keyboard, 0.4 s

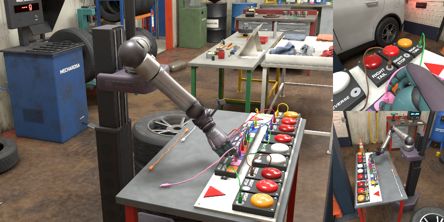R 256 689 1461, 61 79 9, 14 0 -99, 12, tips 15 27 125, 15 66 125, 6 43 73, -10 40 64, -21 39 59. Base. Camera 764, -1 33 94, 100 2 0

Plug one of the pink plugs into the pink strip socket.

> a1 s2 x10 thumb 0 7 0 index 1 -6 0 ring 0 0 2 little 0 0 2
